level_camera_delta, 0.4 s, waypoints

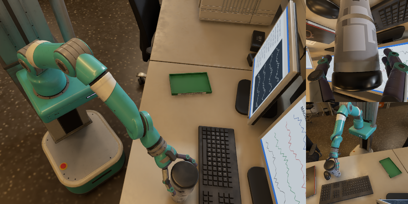R 95 761 257, 60 66 -45, 60 0 80, 101, tips 0 -58 122, 10 57 123, -10 57 123. Camera 948, 0 81 59, 100 0 0

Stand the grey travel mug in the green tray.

R500507500494500494499t500500500i500500500m500500500
